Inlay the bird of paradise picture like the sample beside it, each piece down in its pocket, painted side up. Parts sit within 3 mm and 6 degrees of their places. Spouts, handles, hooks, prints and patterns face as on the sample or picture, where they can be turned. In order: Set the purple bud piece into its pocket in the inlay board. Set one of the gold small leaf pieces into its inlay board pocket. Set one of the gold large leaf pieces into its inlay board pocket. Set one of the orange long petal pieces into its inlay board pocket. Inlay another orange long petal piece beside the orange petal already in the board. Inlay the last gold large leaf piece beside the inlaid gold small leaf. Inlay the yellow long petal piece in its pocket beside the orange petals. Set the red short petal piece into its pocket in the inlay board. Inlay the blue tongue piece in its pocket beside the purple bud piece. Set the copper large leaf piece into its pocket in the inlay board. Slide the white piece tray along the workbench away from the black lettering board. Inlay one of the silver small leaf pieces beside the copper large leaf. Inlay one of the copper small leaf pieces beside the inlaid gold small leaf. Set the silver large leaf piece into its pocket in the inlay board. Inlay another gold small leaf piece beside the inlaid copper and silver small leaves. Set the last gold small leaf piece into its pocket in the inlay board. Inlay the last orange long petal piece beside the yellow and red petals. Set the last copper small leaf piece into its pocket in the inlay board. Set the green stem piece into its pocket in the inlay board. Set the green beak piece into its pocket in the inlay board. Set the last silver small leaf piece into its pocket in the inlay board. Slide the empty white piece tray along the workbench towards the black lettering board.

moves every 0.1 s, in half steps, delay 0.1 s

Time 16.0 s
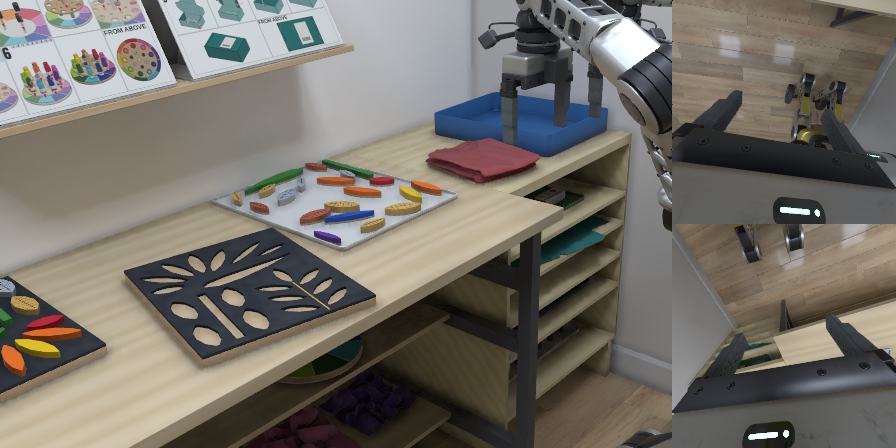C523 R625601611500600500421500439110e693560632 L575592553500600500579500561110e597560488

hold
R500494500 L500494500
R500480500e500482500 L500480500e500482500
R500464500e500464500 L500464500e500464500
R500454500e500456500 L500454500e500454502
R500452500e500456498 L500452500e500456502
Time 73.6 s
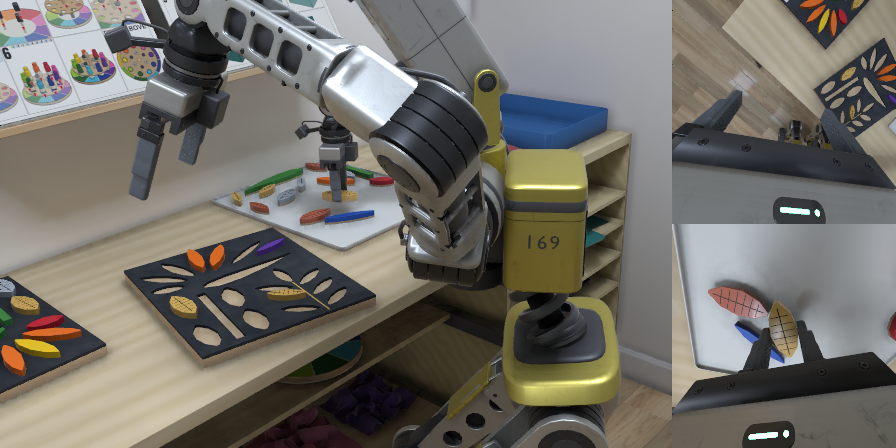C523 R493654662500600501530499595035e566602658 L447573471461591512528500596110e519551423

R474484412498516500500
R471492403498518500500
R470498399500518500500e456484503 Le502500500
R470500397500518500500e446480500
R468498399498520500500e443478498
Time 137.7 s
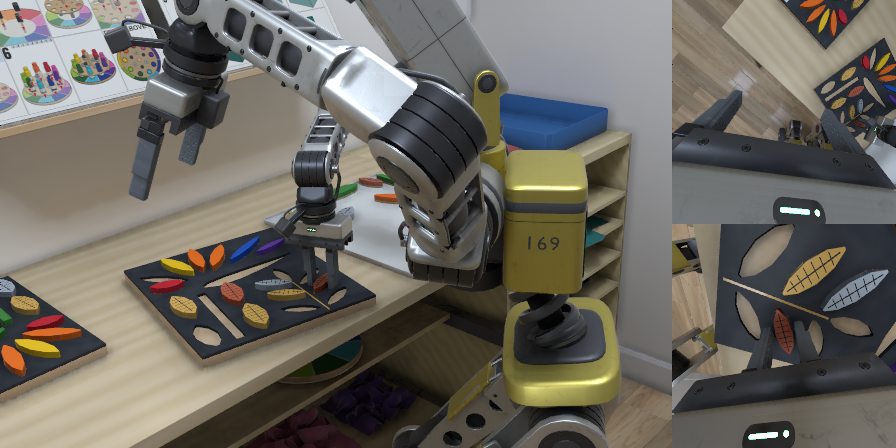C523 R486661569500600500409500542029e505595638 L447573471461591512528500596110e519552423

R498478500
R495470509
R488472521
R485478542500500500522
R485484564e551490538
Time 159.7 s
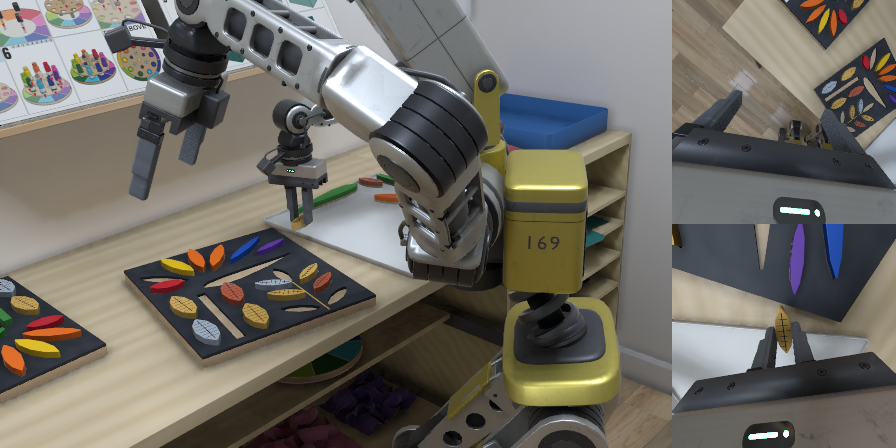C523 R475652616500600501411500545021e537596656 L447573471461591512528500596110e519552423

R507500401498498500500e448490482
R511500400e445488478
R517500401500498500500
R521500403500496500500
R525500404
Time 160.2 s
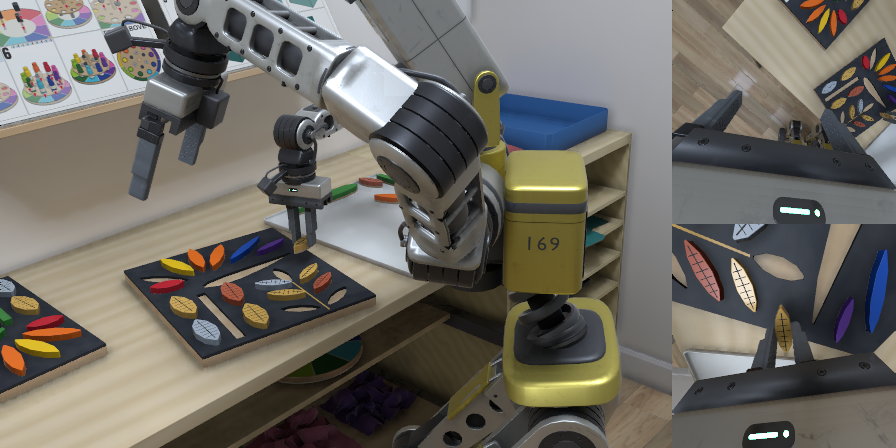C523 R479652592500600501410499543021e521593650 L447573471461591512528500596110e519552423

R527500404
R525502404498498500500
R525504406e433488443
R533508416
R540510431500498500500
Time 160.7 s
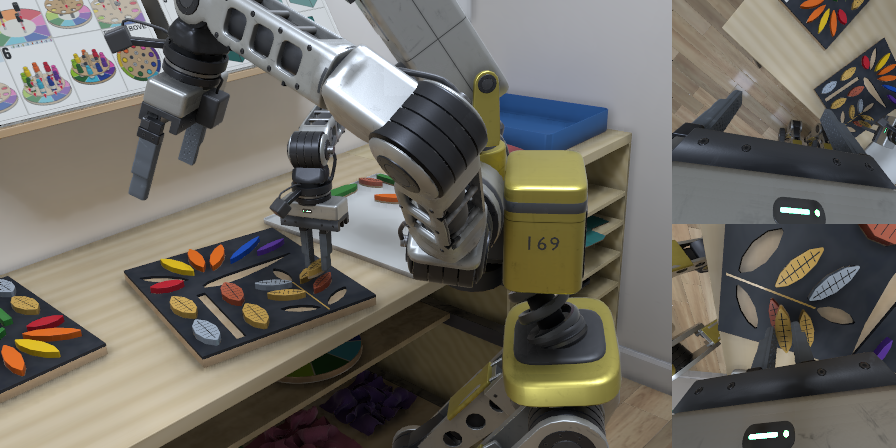C523 R487653567500600500409500542021e504591636 L447573471461591512528500596110e519552423

R534514450
R524514467
R512510484
R504502496
hold
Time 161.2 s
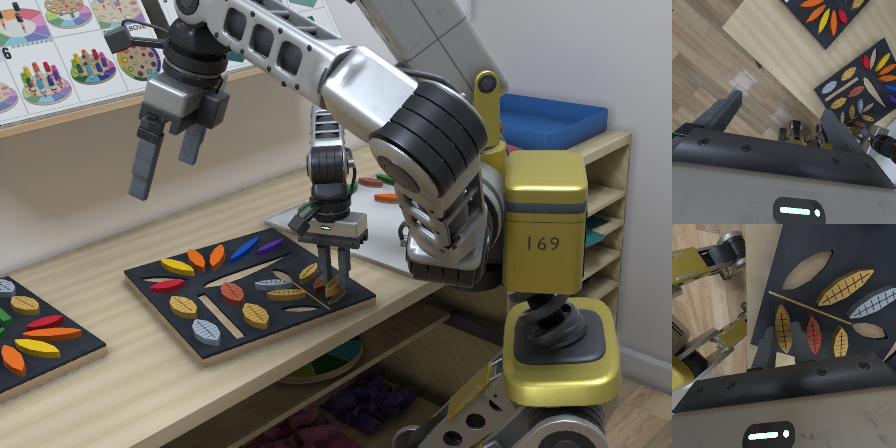C523 R492656559500600500409500541021e498591630 L447573471461591512528500596110e519552423

hold
R498500500500488498500
R500500502500478498500
R500500502500484500500
hold
hold
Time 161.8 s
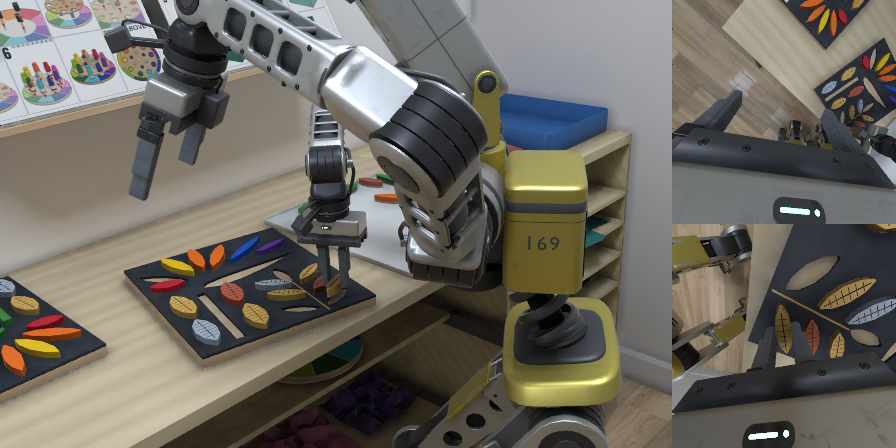C523 R492656559500600500405500531021e498592630 L447573471461591512528500596110e519552423

R500510500502498500500
R500518500
R500518500
R502514500
R500512500
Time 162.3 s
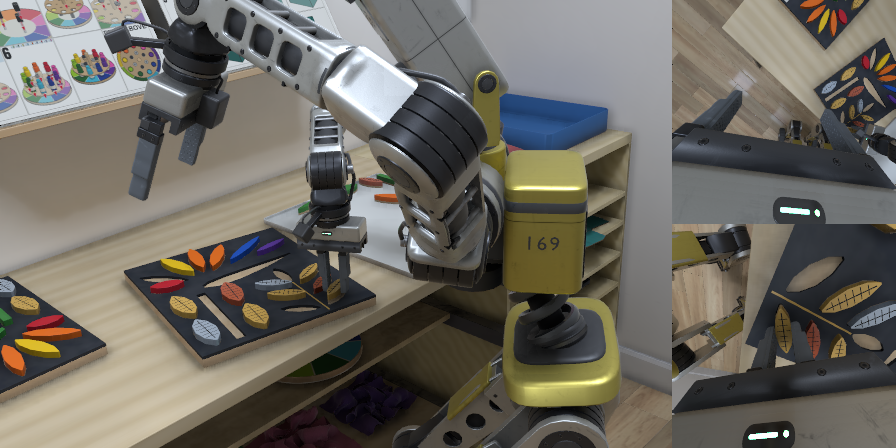C523 R492659559500600501405500530021e497594630 L447573471461591512528500596110e519552423

R500510500
R500506500
hold
hold
R500500500
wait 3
R500500500500500500510
R500500500500500500508
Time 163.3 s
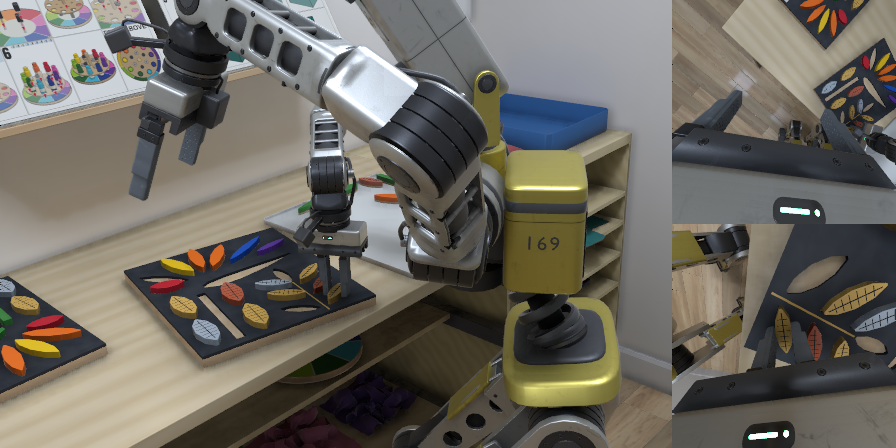C523 R492660559500600501405500530021e497594630 L447573471461591512528500596110e519552423

hold
hold
R500494500
R500478500
R497466506500502500500
R486464520498506500500
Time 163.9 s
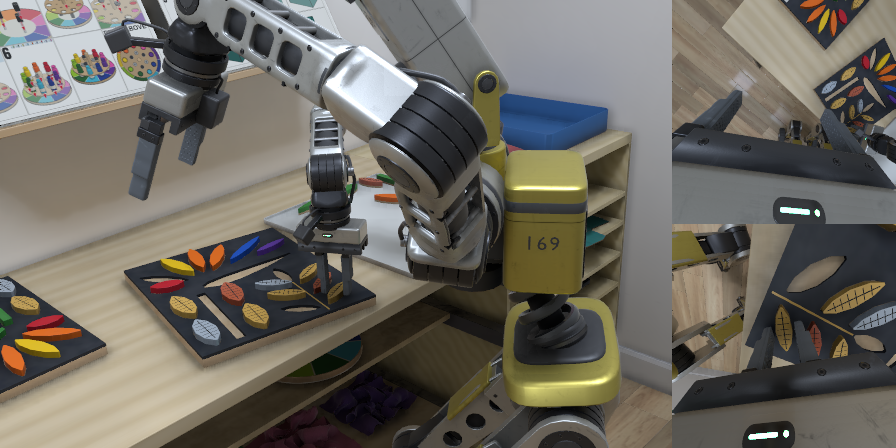C523 R492657559500600501405500531029e498592630 L447573471461591512528500596110e519552423

R476470537498512500511
R466478558498518500500
R463484577498522500500
R464492591498524502500
R471498600498528502500
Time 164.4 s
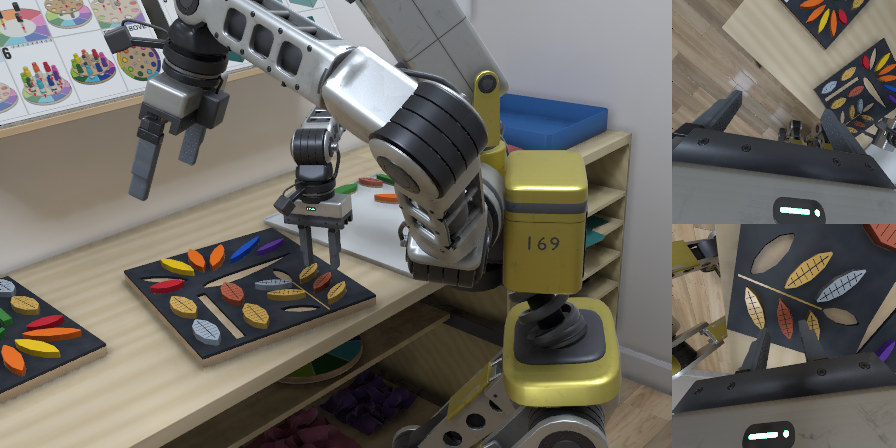C523 R483650576499600498412500547040e512592644 L447573471461591512528500596110e519552423

R484500603498530502500
R490500604498532502500e586510546
R490500604498534502500e583508537
R490500604498534502500e578512529
R496500605498534502500e579514525
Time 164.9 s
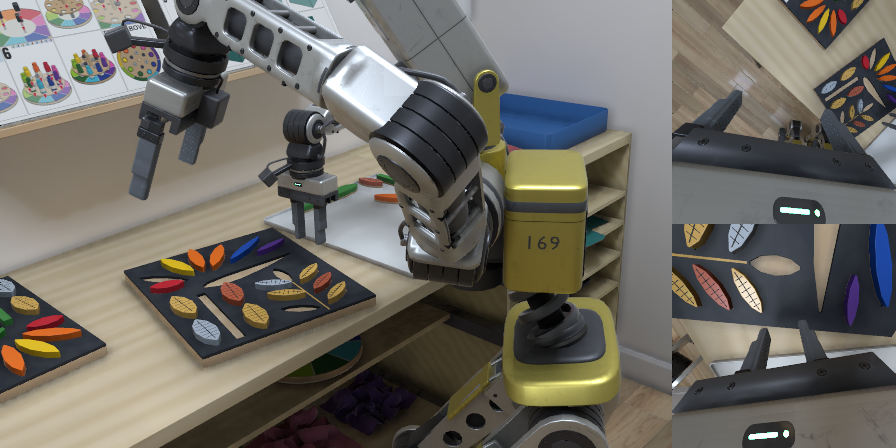C523 R480650602497600497428500569040e535596656 L447573471461591512528500596110e519552423

R502500604498536504500e575514518
R509500600498536504500e576510513
R517500597498536504500e571510508
R523500594498536504500e573516506
R531500593498536504500
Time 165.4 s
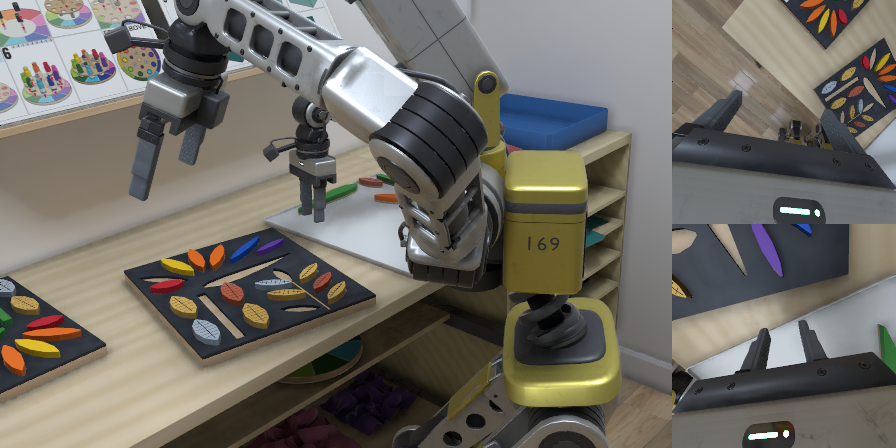C523 R482650630492600496455500589040e555599659 L447572471461591512528500596110e519552423

R539500590500536502500
R546500585500536502500
R556500582500536504500
R562500579500536504500
R569500575500536504500
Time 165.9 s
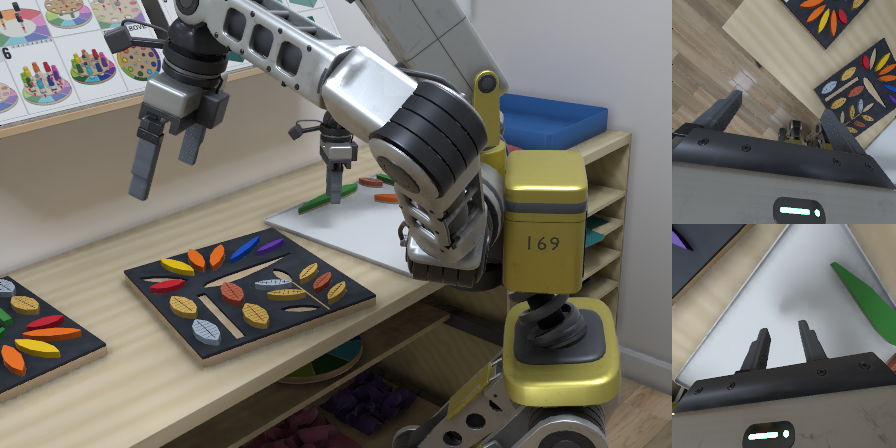C523 R495650654488599498488500599040e575604657 L447573471461591512528500596110e519552423

R575502572500536504500
R580506567500534504500e571522470
R582510561500532504500e569524466
R576516552500530502500e559520467
R567524543502524502500e551514468
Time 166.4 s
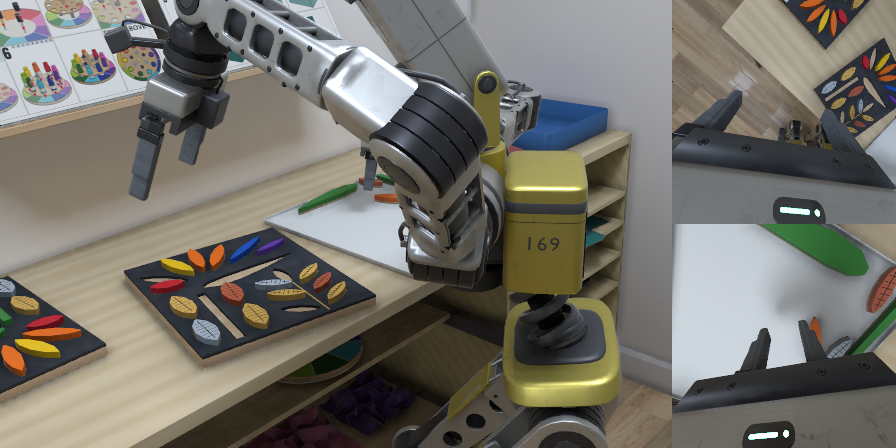C523 R516652672484599503520501598040e594609648 L447572471461591512528500596110e519552423

R550530529502516502500e539510473
R532526516502510500500e522506483
R515514508500506500500
hold
hold
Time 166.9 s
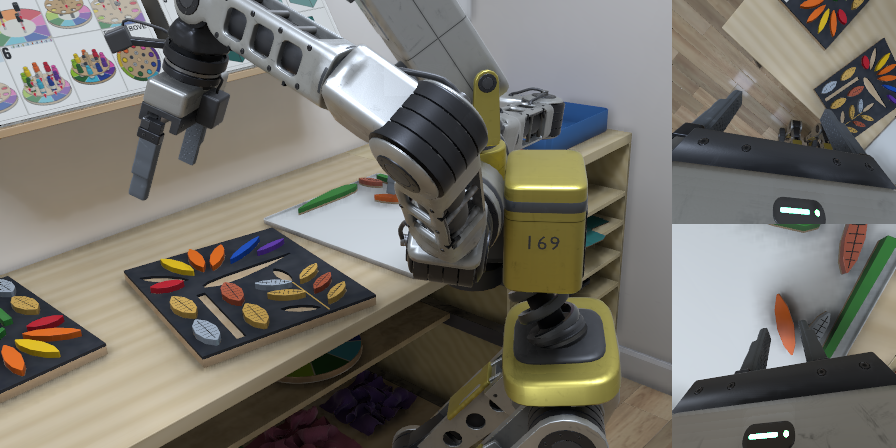C523 R526658678483598506532500595040e600611644 L447573471461591512528500596110e519552423

R498514500
R498526502
R498526502
R500520500
hold
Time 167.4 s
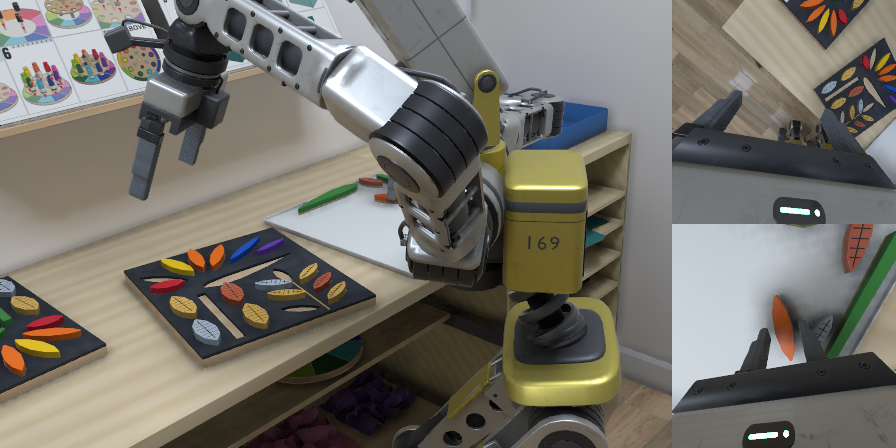C523 R525662678483598506532500595040e600610644 L447573471461591512528500596110e519552423

hold
R500500500
R500500500500500500475
hold
hold
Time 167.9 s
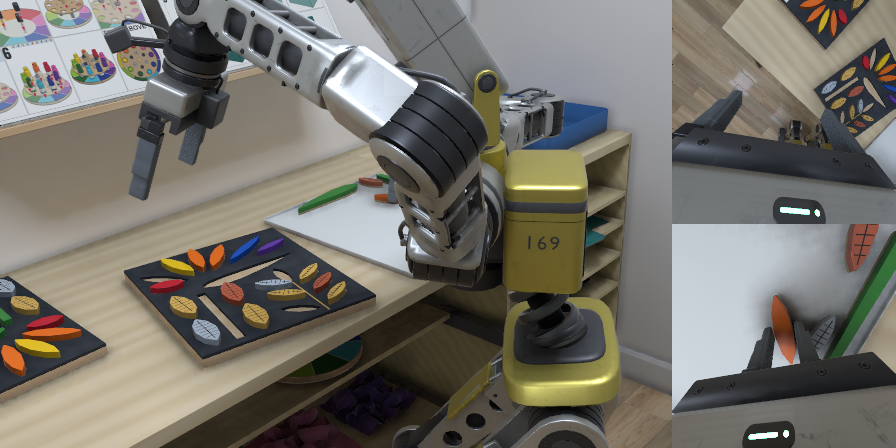C523 R525663678483598506532500595025e600610644 L447573471461591512528500596110e519552423

hold
R498490500
R498470500
R491458493
R480460482
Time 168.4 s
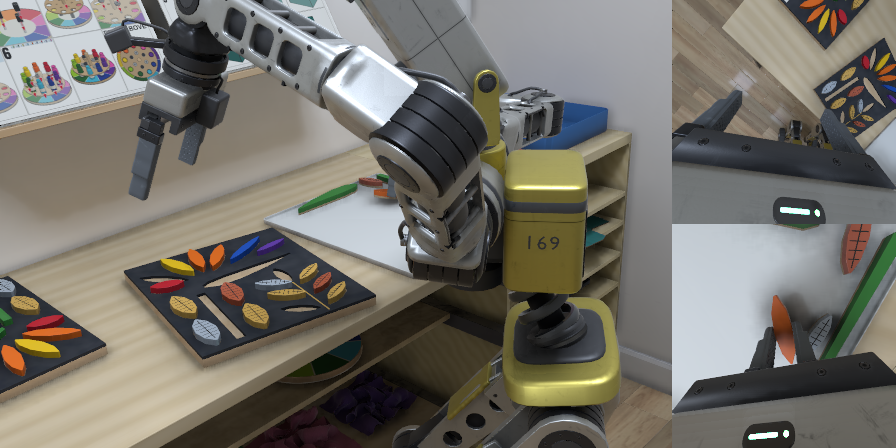C523 R524657677483598506532500595024e599610645 L447573471461591512528500596110e519552423

R460468468500498500500e476498517
R440474453e465496524
R427482442500498500500e451490530
R420492435e441486533
R416498433500498500500
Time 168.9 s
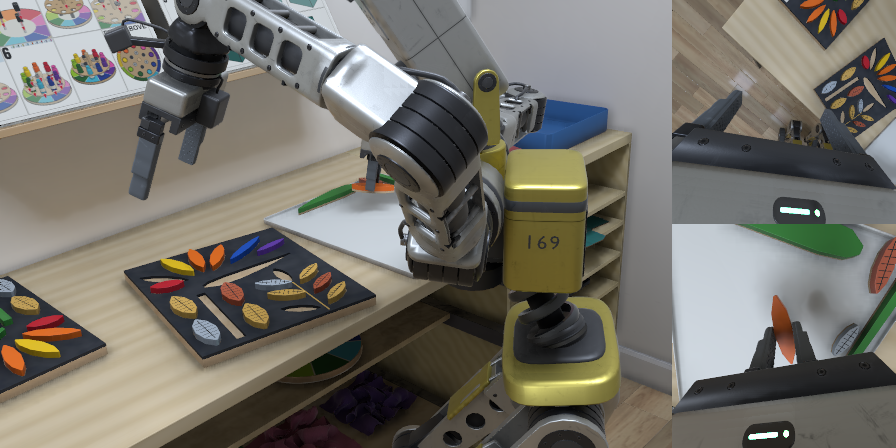C523 R508652664483598506530500595024e588607652 L447573471461591512528500596110e519551423

R416502433498496500500
R416500433
R416500431500498500500
R414500431500498500500
R414500433
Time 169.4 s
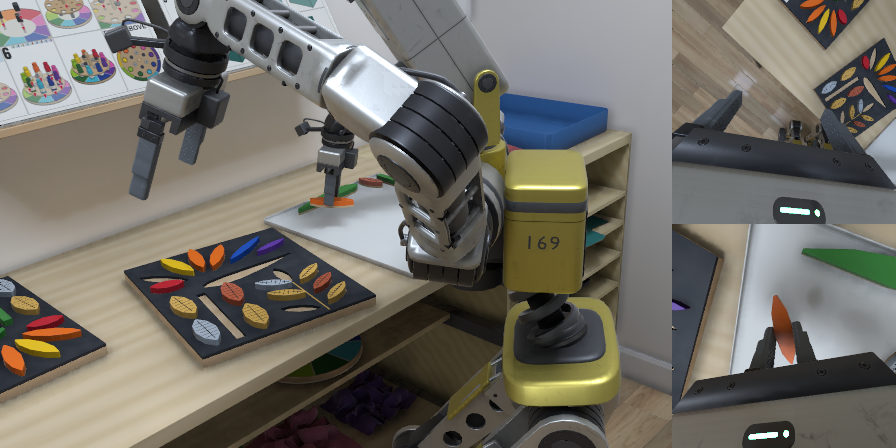C523 R483652644484599505528500596024e564601659 L447573471461591512528500596110e519552423

R416500433500498502500
R416500433500496502500
R416500433e398480486
R416500431500498500500
R416498433500498500500
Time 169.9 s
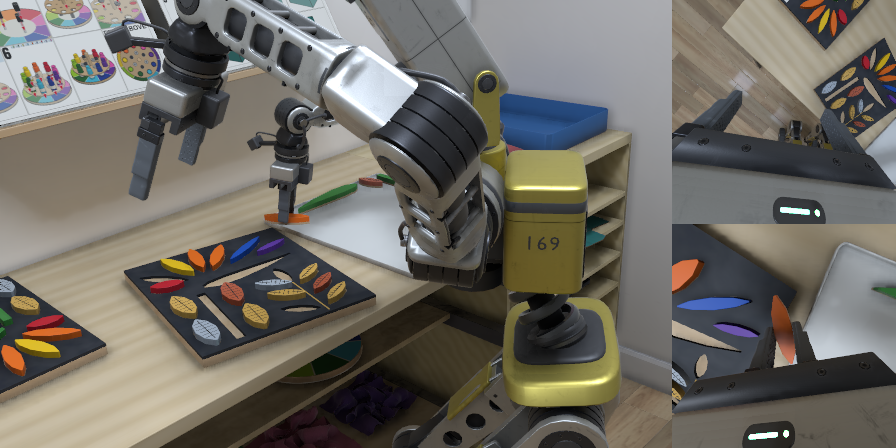C523 R460652625484599505526499597024e536596656 L447573471461591512528500596110e519552423

R416498433
R416500433500498502500
R416500431500496502500
R416500431
R416500433
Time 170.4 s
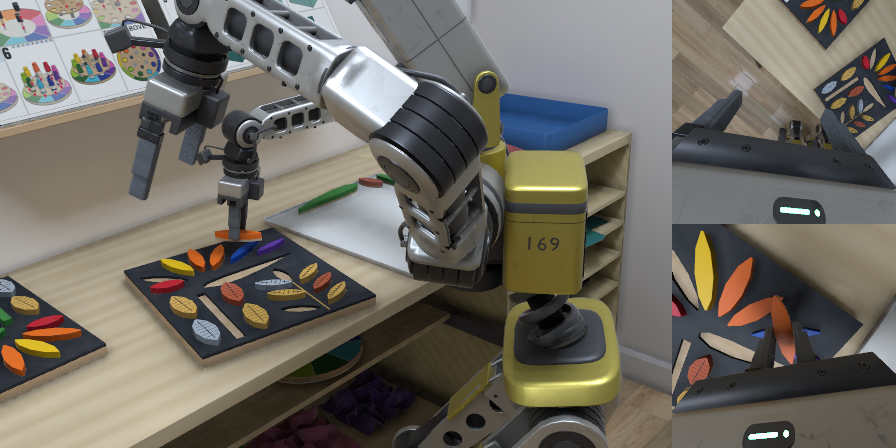C523 R439652608484599504524500597024e510595643 L447573471461591512528500596110e519552423

R416500433500498502500
R416502433500496502500e426496418
R418506437
R425508442500498500500
R440512453
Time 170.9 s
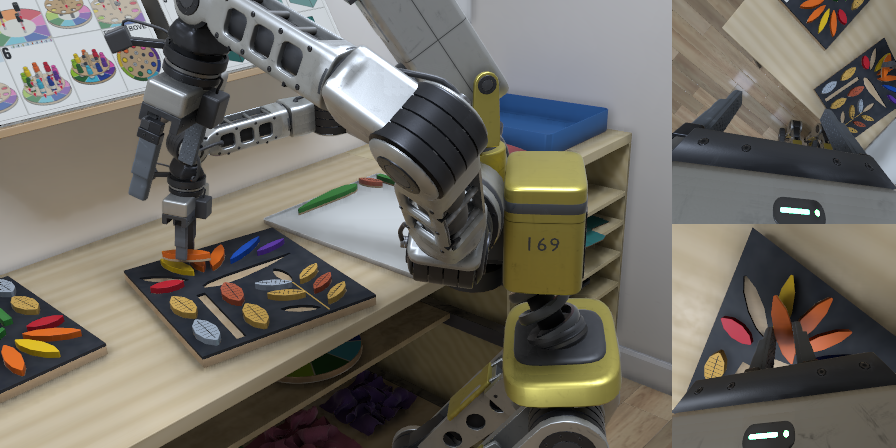C523 R415654589484599504522500598024e491596620 L447573471461591512528500596110e519552423

R456514467500498502500
R474512483
hold
R498500500
hold
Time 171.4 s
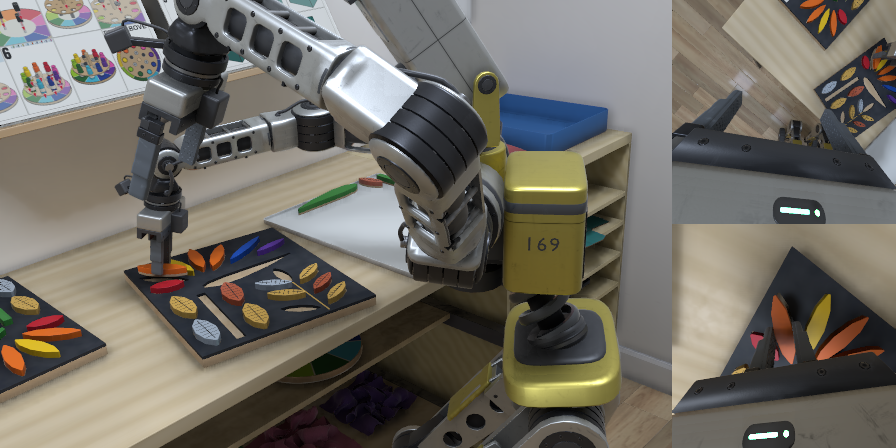C523 R410656585483598504521500598024e486598611 L447573471461591512528500596110e519552423

hold
R500508502
R500516504500502500500
R500518504
R500514500
R500512500
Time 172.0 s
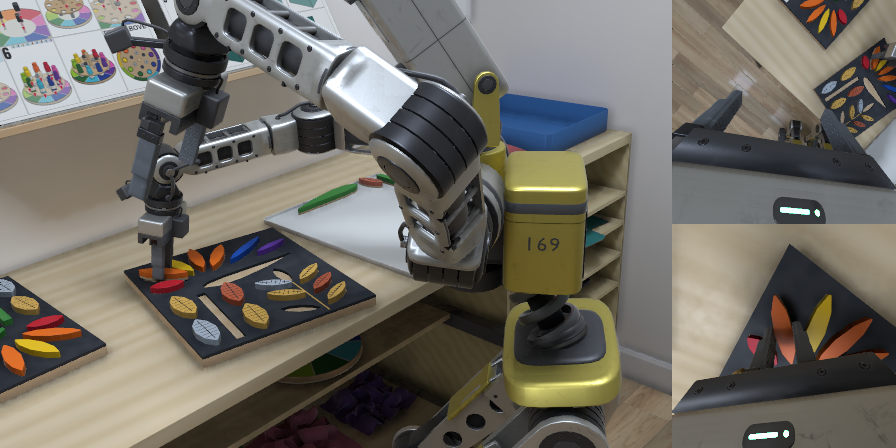C523 R410659586483598504522500598024e486600611 L447573471461591512528500596110e519552423

R500510500
R500506500
R500504500
hold
hold
R500500500
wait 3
R500500500500500500510
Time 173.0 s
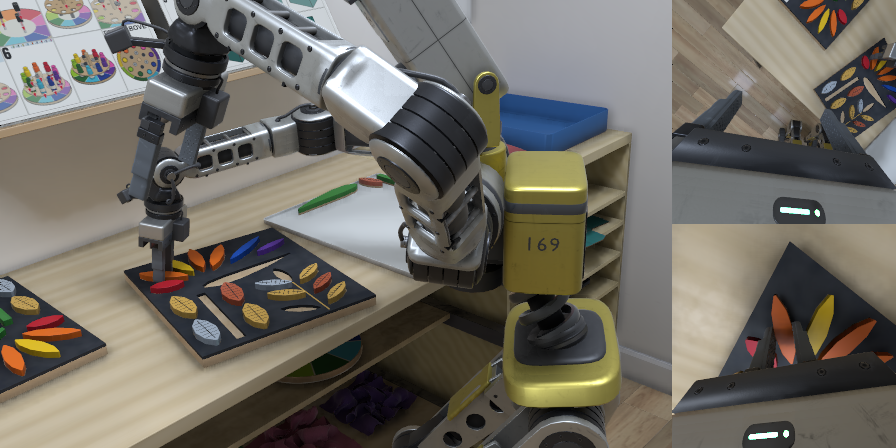C523 R410660586483598504522500598024e486600611 L447573471461591512528500596110e519552423

R500500500500500500508
hold
hold
R500494500
R500480500
R505468506
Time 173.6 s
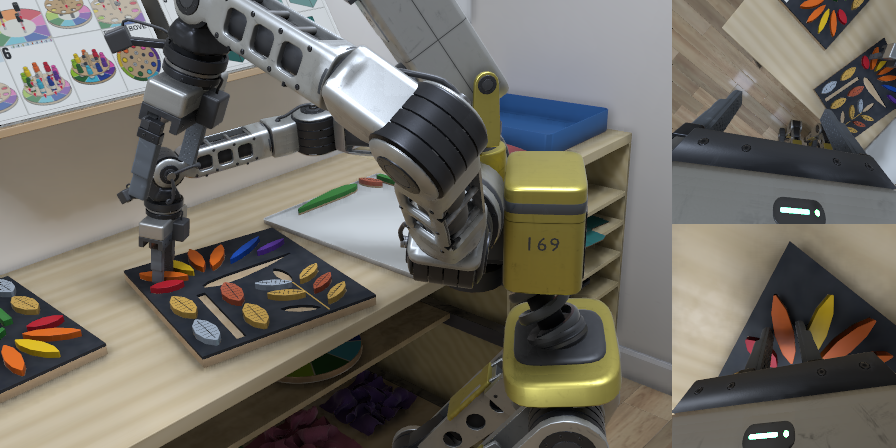C523 R411659586483598504522500598032e486599611 L447573471461591512528500596110e519552423

R516464518500502500500
R530470537500504500500
R544478553500504500500
R558486568500506500500
R565492579500508498500
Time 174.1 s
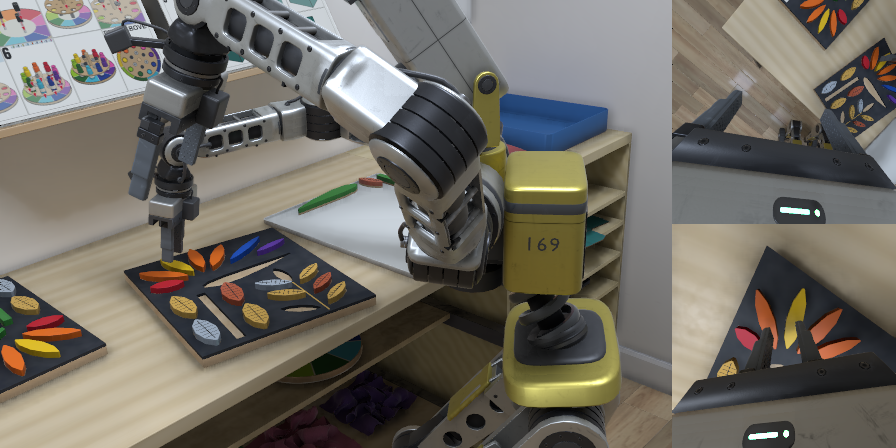C523 R418651595483598504525500597032e495595626 L447573471461591512528500596110e519552423

R570498583500508498500
R570500583500506500500
R570500583500506500500
R570500583500508498500
R570500583500508498500
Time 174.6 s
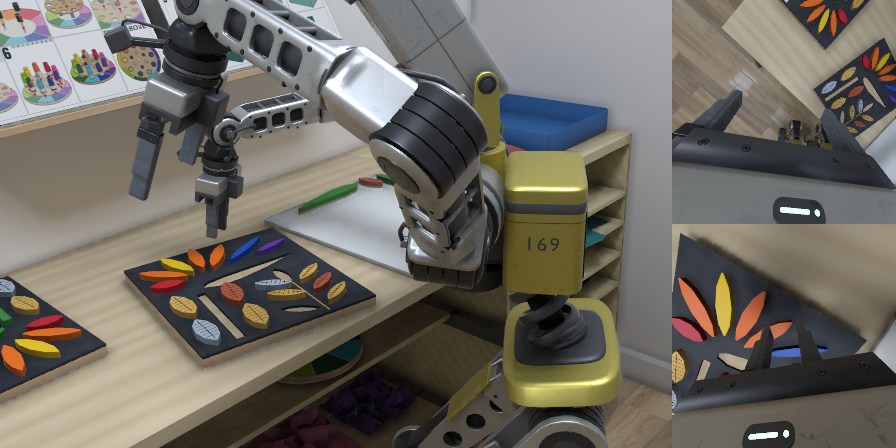C523 R437650618483598505531500595032e514595646 L447573471461591512528500596110e519552423

R570500583500508500500
R570500583500508500500
R570500583500506498500e578502531
R568500583500506498500
R570500581500508500500
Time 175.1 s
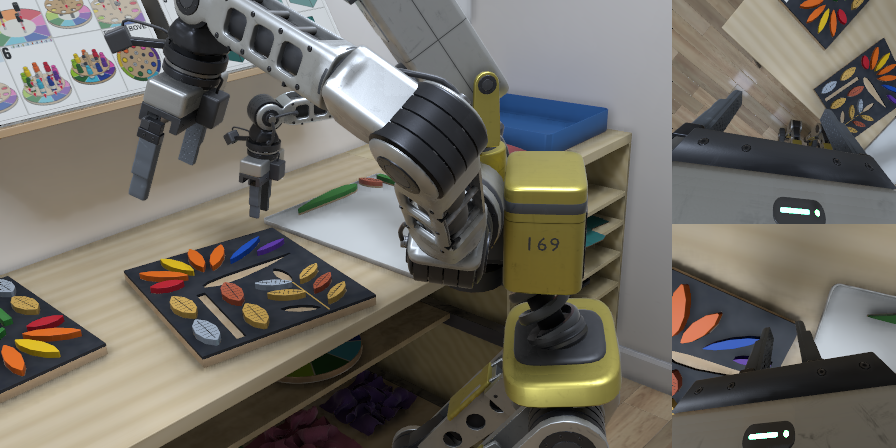C523 R458650643484598506538500592032e537597656 L447573471461591512528500596110e519552423

R570500583502508500500
R570500583502508498500
R570500583500508498500
R570500585500508500500
R570500585500506500500
